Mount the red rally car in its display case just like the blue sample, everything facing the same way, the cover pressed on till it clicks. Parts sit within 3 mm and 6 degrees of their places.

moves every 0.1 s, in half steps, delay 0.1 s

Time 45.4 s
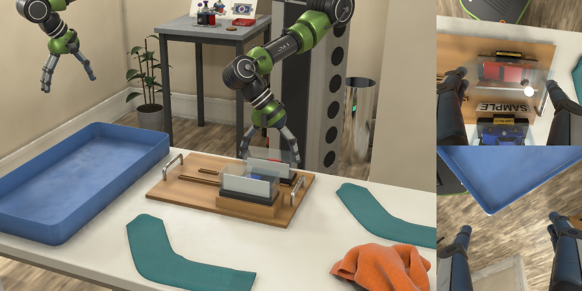C525 R387621622500600500423500436126t500425646i512574647m488574647e439534658 L531655566506600504592496461126t500572645i512424645m488424645e575569621

L507502504497500505500
L507504504495500504500t500461505i500537508m500535508
L507504504494500506500
L505506503494500506500
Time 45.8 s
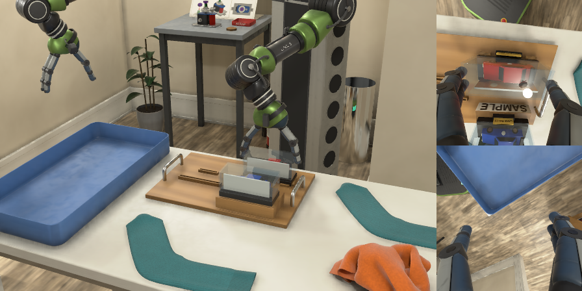C525 R387621622500600500423500436126t500425646i512574647m488574647e439534658 L531656566504600503592498461126t500572645i512424645m488424645e577569622

L502508504494500506500
L501514503497500505500
L501520503
L502524501
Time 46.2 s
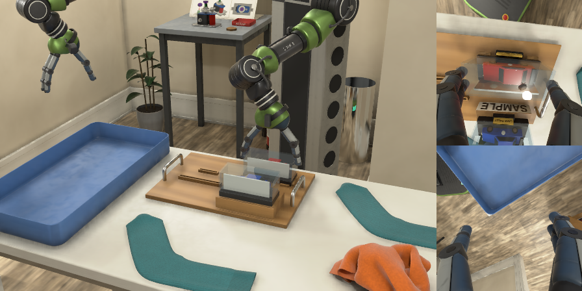C525 R387621622500600500423500436126t500425646i512574647m488574647e439534658 L532657567500600500592500461126t500574644i512424645m488424645e578569623

L502526501500500500500t500458506i500528507m500527507
L503526502t500460506i500526507m500525507
Lt500462506i500525507m500523507
Lt500457505i500530507m500528507
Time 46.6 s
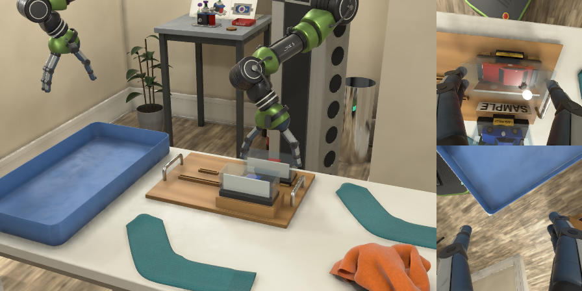C525 R387621622500600500424500436126t500425646i512574647m488574647e439534658 L532658567500600499592500461126t500573644i512423645m488423644e578569623

Lt500455505m500530507
Li500532508
L501522503
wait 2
L501510503
L501498503
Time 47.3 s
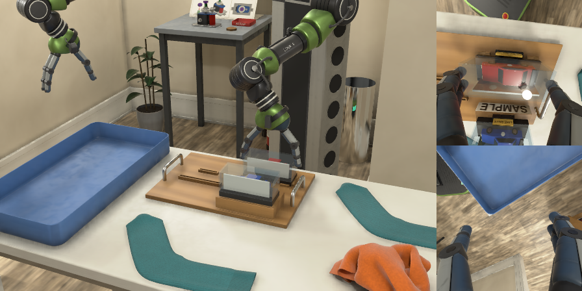C525 R387621622500600500423500436126t500425646i512574647m488574647e439534658 L532658566500600499592500461126t500572644i512423644m488423644e578569623

L501492503
L501488503
hold
hold
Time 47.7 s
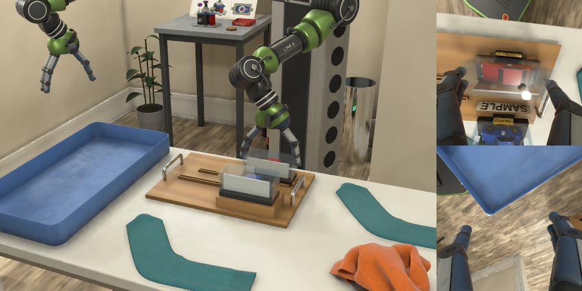C525 R387621622500600500423500436126t500425646i512574647m488574647e439534658 L532657567500600500592500461126t500572645i512423644m488423644e579569624

hold
hold
hold
hold
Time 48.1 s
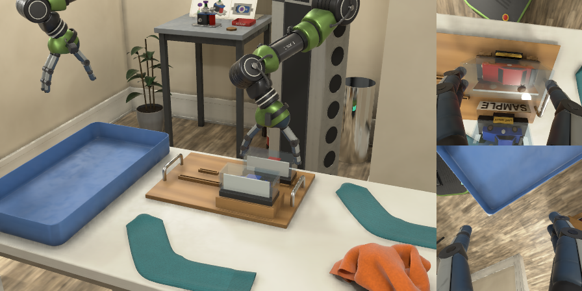C525 R387621622500600500423500436126t500425646i512574647m488574647e439534658 L532656567500600499592500461126t500572645i512423644m488423644e579569624

hold
L500502500
L502508501t500467505i500524507m500523507
L502508501t500489503i500508503m500507503
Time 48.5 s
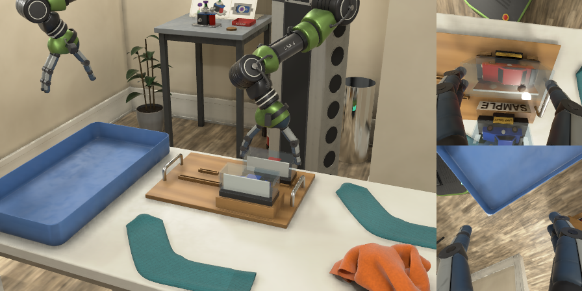C525 R387621622500600500423500436126t500425646i512574647m488574647e439534658 L532656567500600500592500461126t500572645i512423644m488423644e579569624

Lt500501500i500499500m500499500
Lt500502500i500498499m500498499
Lt500503500i500498498m500498498
Lt500503500i500497497m500497497
Lt500511495i500493495m500492494
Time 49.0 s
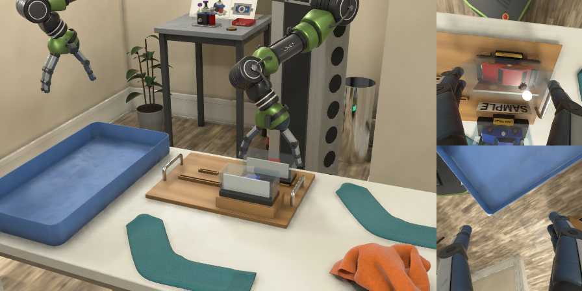C525 R387621622500600500423500436126t500425646i512574647m488574647e439534658 L532657567500600499592500461126t500576644i512419642m488419642e578569623

Lt500509496
Lt500506497i500497499m500496498
Lt500501500i500502502m500501502
Lt500499500i500504503m500505504
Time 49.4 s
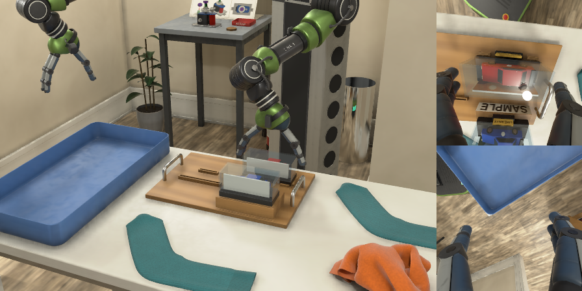C525 R387621622500600500423500436126t500425646i512574647m488574647e439534658 L532657567500600500592500461126t500585640i512413639m488413638e579569624

hold
L502496501
L502480501
L502460504
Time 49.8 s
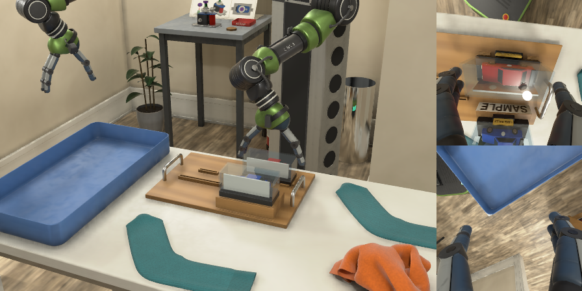C525 R387621622500600500423500436126t500425646i512574647m488574647e439534658 L532657567500600500592500461126t500583640i512417641m488417641e579569624

L504434512
L510416522
L517414538
L523426551
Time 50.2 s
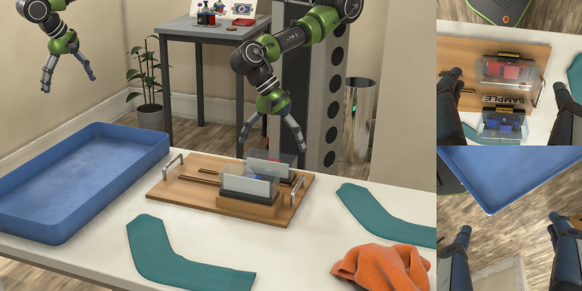C525 R387621622500600500423500436126t500425646i512574647m488574647e439534658 L532648568500600499592500461126t500583640i512417641m488417641e582568626

L523444551
L519460542
L511474528
L508484519
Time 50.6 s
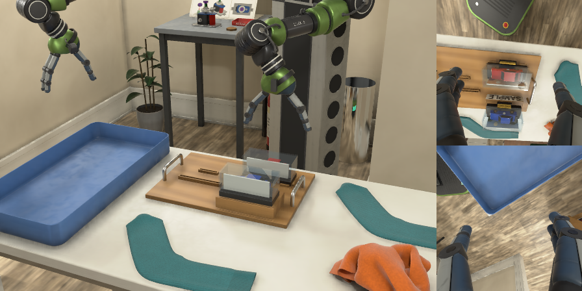C525 R387621622500600500423500436126t500425646i512574647m488574647e439534658 L536637576500600499592500461126t500584640i512417641m488417641e591566631

L504492509
hold
hold
hold
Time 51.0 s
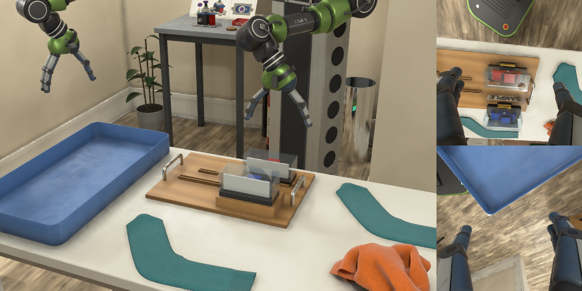C525 R387621622500600500423500436126t500425646i512574647m488574647e439534658 L536635578500600499592500461126t500584640i512417641m488417641e593565631

hold
hold
hold
hold
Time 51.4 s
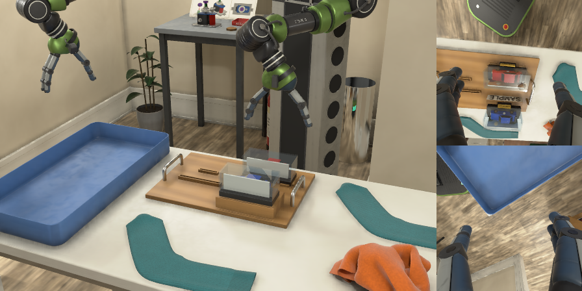C525 R387621622500600500423500436126t500425646i512574647m488574647e439534658 L537635578500600500592500461126t500584640i512417641m488417641e593565631

hold
hold
hold
hold
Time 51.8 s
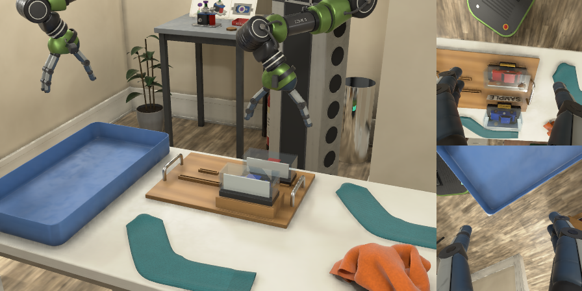C525 R387621622500600500423500436126t500425646i512574647m488574647e439534658 L537635578500600500592500461126t500584640i512417641m488417641e593565631

done
